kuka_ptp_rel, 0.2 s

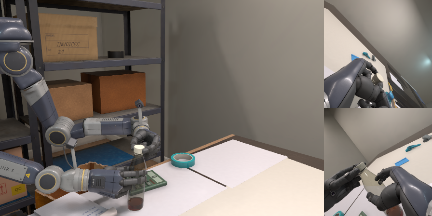R joints -55 48 11 22 -26 16 90, 486 395 114, -3 97 -25, 99 7 15, 39, tips 29 26 123, 25 82 126, 9 79 126, -10 43 56, -22 42 51. L joints 76 28 -31 66 102 -80 -1, 485 402 193, 36 -93 -5, -93 -36 0, 7, tips 16 -39 120, 15 -76 124, 6 -45 63, -10 -43 56, -22 -42 51. Torso joints 600. Camera 1083 -56 499, -71 67 -24, 68 73 0

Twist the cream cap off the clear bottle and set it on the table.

R: PTP_REL {A1 0.00, A2 0.06, A3 0.05, A4 -0.11, A5 0.00, A6 0.04, A7 -0.06}
R: GRIP(24.4)
L: PTP_REL {A1 -0.48, A2 0.99, A3 0.01, A4 -1.38, A5 0.62, A6 -0.99, A7 -0.47}
L: GRIP(0.0)
L: SET_thumb({thumb_x -5.1, thumb_y 28.0, thumb_z 21.0})
L: SET_index({index_x -11.0, index_y -40.4, index_z 38.0})
